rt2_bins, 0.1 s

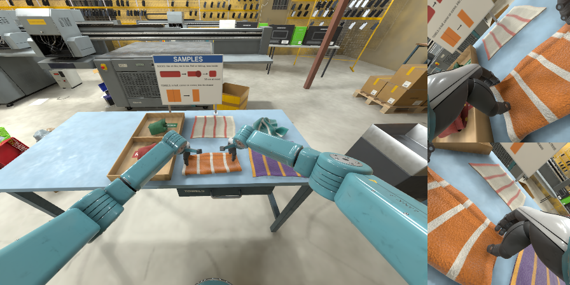R 646 -95 845, -6 -1 -100, 99 9 -6, 37, tips 15 20 124, 21 73 125, 4 72 125. L 618 131 844, -5 -1 -100, -99 -9 5, 37, tips 15 -21 124, 21 -74 124, 4 -72 125. Base. Head 0 42. Camera 147 0 1384, 74 0 -67, 0 -100 0

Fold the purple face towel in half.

0 129 128 129 129 127 128 163 128 128 128 128 128 128 128 128 128 129 128 128 128 126 128 162 128 128 128 128 129 128 128 128 128 128 128 128 128 128
